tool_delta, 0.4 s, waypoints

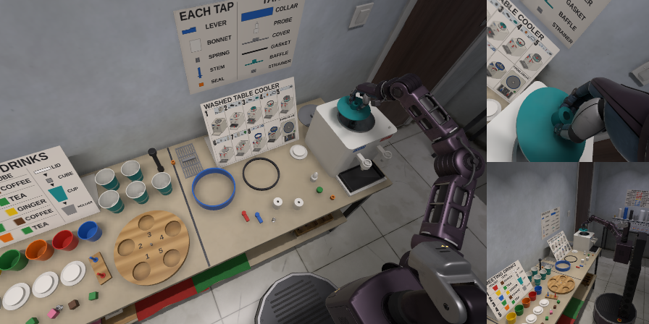R 431 676 683, -4 100 8, -42 -9 90, 20, tips 13 21 104, 20 54 106, 5 54 105, -8 36 47, -18 35 42. Base. Camera 988, 2 85 53, 100 -2 0

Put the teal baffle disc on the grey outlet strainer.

R465497517500499501485t502516496i499489496m500495498r500500500l500500500 B500500500
